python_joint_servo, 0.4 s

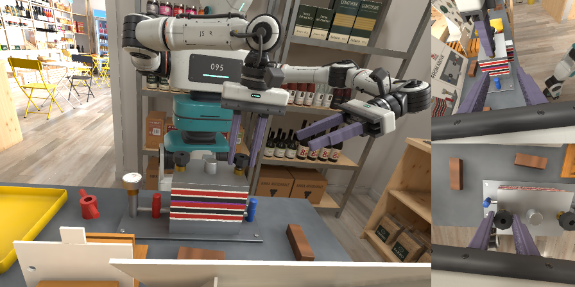R joints 105 6 -95 57 104 -95 -112, 551 -31 1044, 0 0 -100, -29 -96 0, 37. L joints 102 41 -109 60 -16 82 -91, 544 140 1093, -16 -85 -50, -98 19 0, 56. Torso joints 371. Base. Camera 955 -232 1265, -87 29 -39, 26 96 12
right.servo_j([1.828, 0.102, -1.661, 1.002, 1.822, -1.658, -1.953])
right.gripper.move(0.037)
left.servo_j([1.785, 0.709, -1.898, 1.041, -0.285, 1.438, -1.582])
left.gripper.move(0.056)
torso.move(0.371)
base.move(0.000, 0.000, 0.000)

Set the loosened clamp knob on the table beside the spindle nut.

right.servo_j([1.805, 0.105, -1.610, 1.004, 1.776, -1.685, -2.724])
right.gripper.move(0.000)
left.servo_j([1.785, 0.709, -1.898, 1.042, -0.286, 1.438, -1.582])
